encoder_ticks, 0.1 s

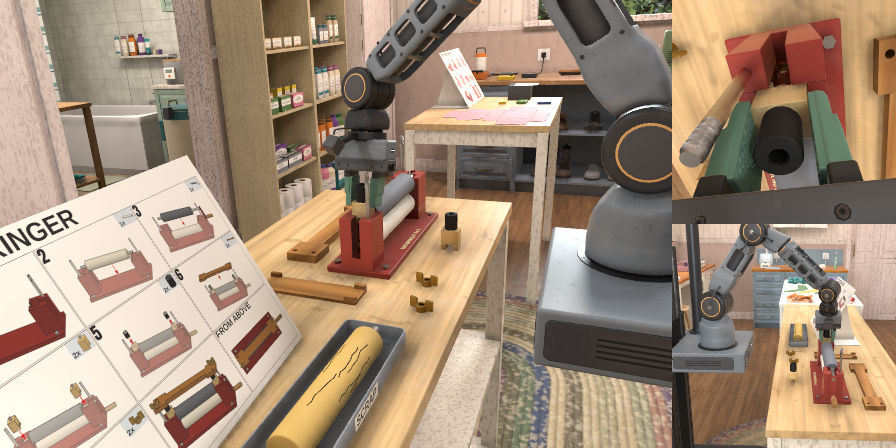R joints 9 25 108 16 50 -109, 489 -28 130, 0 21 -98, 100 -1 0, 33. Torso joints 480. Base. Camera 145 838 420, 40 -85 -34, -91 -40 -6
2153,2328,3279,2225,2617,806,33,480,0,0,2048

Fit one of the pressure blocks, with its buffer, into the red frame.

2153,2328,3279,2225,2617,806,49,480,0,0,2048
